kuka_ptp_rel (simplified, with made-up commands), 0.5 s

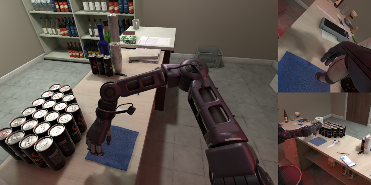R joints -40 114 36 102 139 -59 -63, 435 -256 71, 0 0 -100, 24 97 0, 26, tips 12 20 104, 18 59 106, 3 58 105, -10 59 102, -23 61 92. Torso joints 464. Camera 247 -12 536, 19 -76 -62, -97 -22 -2

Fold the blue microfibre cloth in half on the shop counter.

PTP_REL {A1 -6.12, A2 2.93, A3 3.03, A4 -2.83, A5 3.65, A6 -3.71, A7 -11.35}
GRIP(26.4)
